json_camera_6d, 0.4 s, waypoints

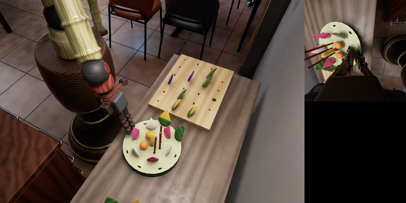R -95 98 842, 27 68 68, -84 -17 51, 10. Base. Camera 1640, -1 -60 -80
{"arm": {"position": [-0.095, 0.098, 0.842], "rotation": [-0.461, 0.712, -0.530, -0.844, -0.166, 0.510], "gripper": 0.010}, "base": [0.000, 0.000, 0.000]}

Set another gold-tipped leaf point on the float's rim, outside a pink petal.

{"arm": {"position": [-0.097, 0.101, 0.849], "rotation": [-0.473, 0.707, -0.526, -0.838, -0.176, 0.516], "gripper": 0.010}, "base": [0.000, 0.000, 0.000]}
